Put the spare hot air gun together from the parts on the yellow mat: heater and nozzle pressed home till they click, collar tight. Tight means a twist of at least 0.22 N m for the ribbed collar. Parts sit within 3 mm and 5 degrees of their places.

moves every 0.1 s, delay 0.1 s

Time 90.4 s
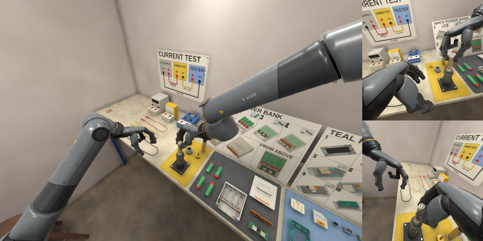C538 R499601337460591490464494593010t518533623i525560625m506558624r486543557e569493280 L461604339540589479453500412060t517492624i527415625m506415625r487460566e398608258 E503538

hold
R500503500
R501498500
R500497500
hold
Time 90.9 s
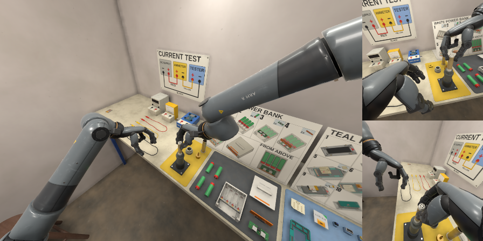C538 R499601336461592490464495593011t518533623i525561625m506559625r486543557e568492278 L461604338540589479453500412060t517492624i527415625m506415625r487460566e398608257 E503538

hold
Rt501515495i499491497m500493496
Rt501500500i500499500m500499500
Rt500499500i500501500m500501500
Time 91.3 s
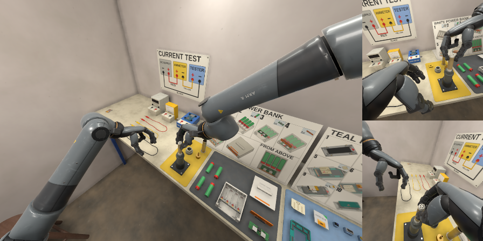C538 R499600336461592490464495593011t517532623i525561625m506559625r486543557e567492278 L461604338540589479453500412060t517492624i527415625m506415625r487460566e398608257 E503538

Rt500499500i500502500m500502500
Rt500499500i500502500m500503500
Rt500498500i500502500m500503500
Rt500493500i501507500m500509500r500499504
